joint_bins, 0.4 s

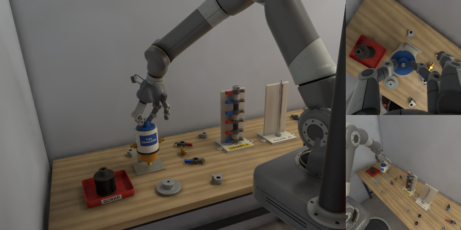R joints -2 26 26 102 -32 40 97, 654 236 223, 35 13 -93, 37 -93 1, 25, tips 0 -25 175, 30 95 176, 0 23 177, -30 94 176. Torso joints 751. Camera -330 645 642, 82 -44 -36, -49 -87 -6

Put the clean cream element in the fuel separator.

125 133 124 131 126 119 135 16 128 128 128 128 128 128 128 128 128 128 128 128 128
